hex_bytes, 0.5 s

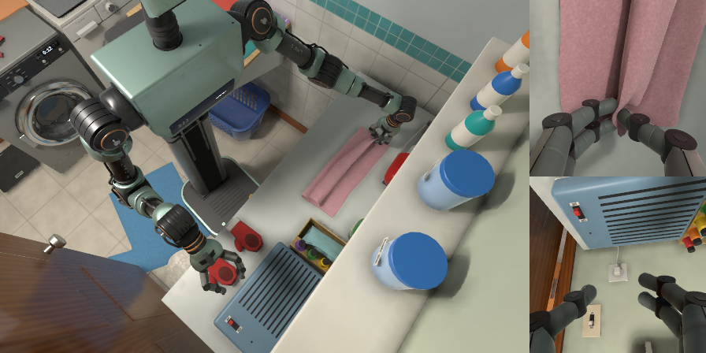R -95 889 39, 53 64 -55, 72 0 69, 45, tips 0 -32 145, 12 31 146, -12 30 146. L 475 1140 627, -8 99 6, -78 -10 62, 0, tips 0 8 143, 12 -8 145, -12 -7 144. Base. Camera 2033, 0 93 37, 100 0 0

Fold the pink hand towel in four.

800800800800800800A3E8008008008008008008008008008007F380B7FE80380FFFF800800800800800800800800800800800800
